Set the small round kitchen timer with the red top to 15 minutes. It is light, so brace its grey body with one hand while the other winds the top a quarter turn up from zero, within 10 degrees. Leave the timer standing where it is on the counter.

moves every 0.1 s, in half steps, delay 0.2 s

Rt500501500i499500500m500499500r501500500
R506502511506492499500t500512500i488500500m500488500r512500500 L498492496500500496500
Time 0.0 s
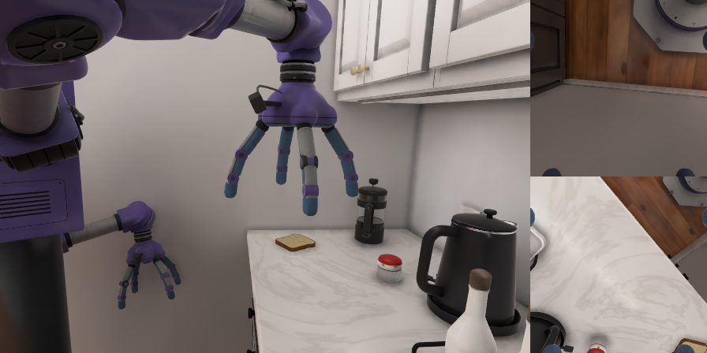C509 R508526397500600500485500599195t500390679i609500679m500609679r391500679 L399648520518597482440497420196t500610679i610500679m500390679r390500679

R514504527514480497500 L494482489499502489500
R523506544524468494500t500510500i489500500m500489500r511500500 L494468480498502483500
R530508563532460492500t500506499i490500499m500490499r510500499 L496458475495504478500
R535508572539456489500t500505500i489500500m500489500r511500500 L500450469494506476500
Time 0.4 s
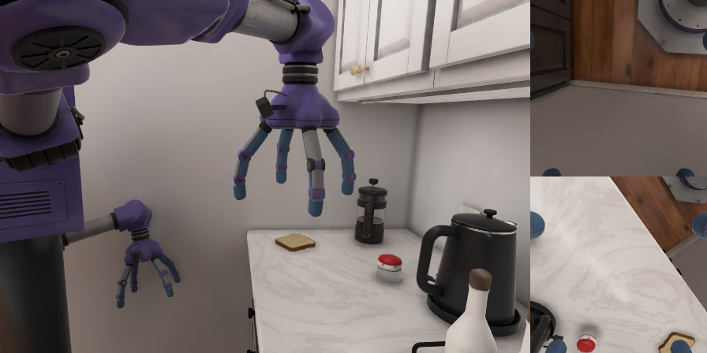C509 R510527401501600507475494597177t500401679i598500679m500598679r402500679 L398645519523596482439500421196t500610679i610500679m500390679r390500679

R535506576540454486500t500505500i489500500m500489500r511500500 L503448467493508474500
R536508578543456482500t500507500i488500500m500488500r512500500 L509446466493508474500
R537506580542460481500t500508500i489500500m500489500r511500500 L512448467493508474500
R537506580546462481500t500509500i489500500m500489500r511500500 L517448467494508476500
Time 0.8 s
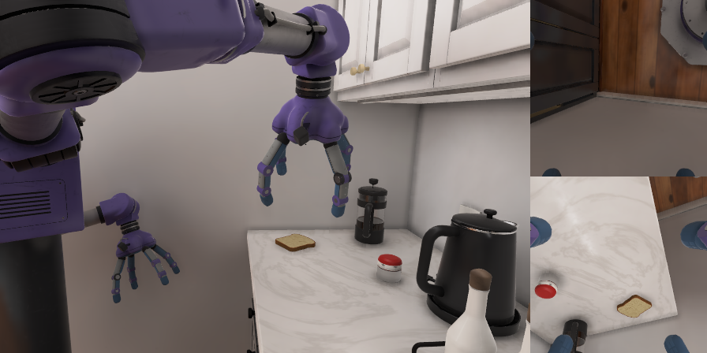C509 R517529416502594533445473579159t500408679i586500679m500586679r414500679 L399634512538590478437508423196t500610679i610500679m500390679r390500679

R536506578548466480500t500509500i488500500m500488500r512500500 L519448468494508476500
R536504578552470478500t500509500i488500500m500488500r512500500 L523448470493510477500
R536504574551474476500t500509500i488500500m500488500r512500500 L526450471492510475500
R535502568548480475500t500509500i489500500m500489500r511500500 L527454475494508476500
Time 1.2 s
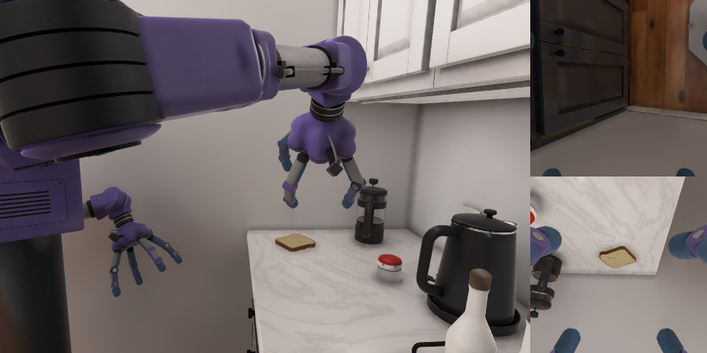C509 R523529433501578562422461550134t500419679i572500679m500572679r428500679 L403623505552581472434516426196t500610679i610500679m500390679r390500679

R538502557546488476500t500509500i495500500m500495500r505500500 L525458478495508478500
R537500546544494477500t500511500i496500500m500496500r504500500 L524458481494508480500
R542498542543500474500t500511500 L526456480493508479500
R545498535544506468500t500506499i487500498m500487498r513500498 L529452478492508475500
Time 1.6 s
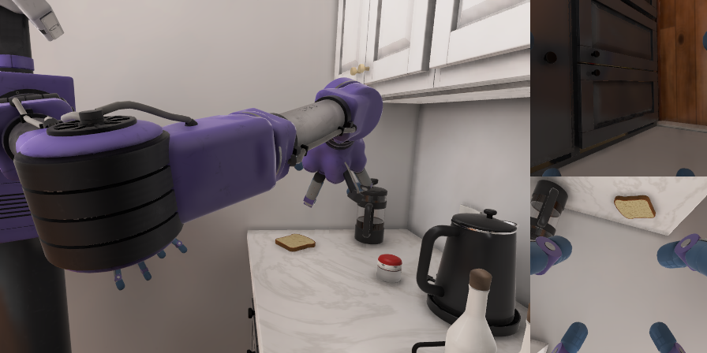C509 R531529448503550587410464524110t500432679i562500679m500562679r438500679 L409612499563570465433525430196t500610679i610500679m500390679r390500679

R546498528542512465500t500504500i499500500m500499500r501500500 L529450478493508474500
R547498521537518463500t500508499i490500498m500490498r510500498 L527448482493508474500
R546502515529524460500t500502501i505500501m500505501r495500501 L527446482492508475500
R544506511521530458500 L525446483492508475500
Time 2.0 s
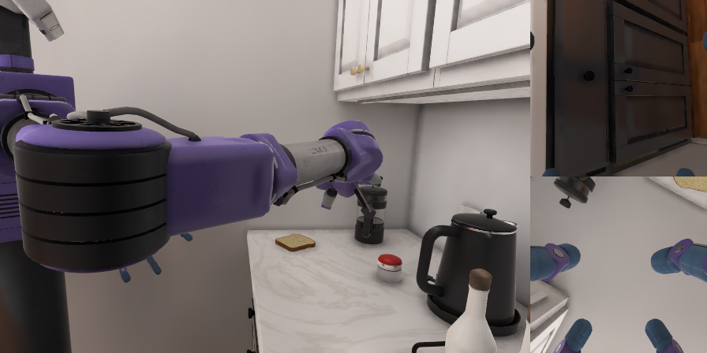C509 R539527454514525596405478520097t500439679i555500678m500555678r445500678 L415602495571558459434533433196t500610679i610500679m500390679r390500679

R541510506513534455500t500497500 L523446484491506473500
R539512498508538455500r497500500 L523444484491506473500
R535512493503540458500 L520444487492506472500
R529510487498544461500i501500500 L519444488492506472500
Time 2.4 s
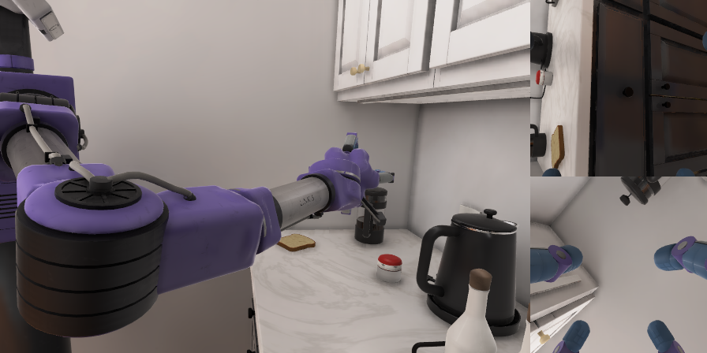C509 R549528455538504592408504538098t500441679i559500679m500559679r441500679 L420590491577542452437541434196t500610679i610500679m500390679r390500679

R527504479492546463500 L514444488491504473500
R527500475491548469500 L513442491491504473500
R526496471490548476500 L512442492491504473500
R524496467487548484500 L510442493492504471500
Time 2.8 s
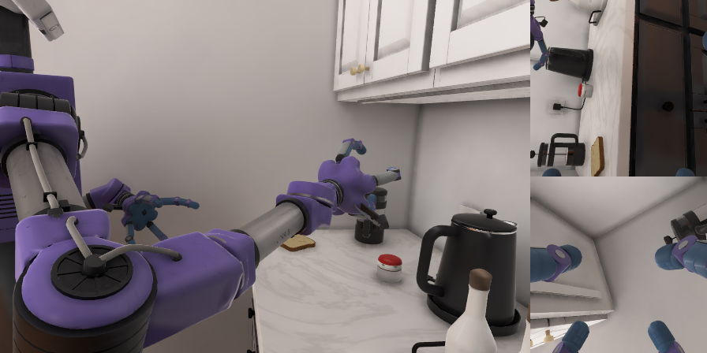C509 R558529450567490574432531566099t500440679i559500679m500559679r441500679 L425576489582521447444549433196t500610679i610500679m500390679r390500679

R524496472486544494500 L508440494492502471500
R524500481485540506500 L505440497491502473500
R526508493483530515500 L504440500491500473500
R523514506478520523500 L501440502492500472500
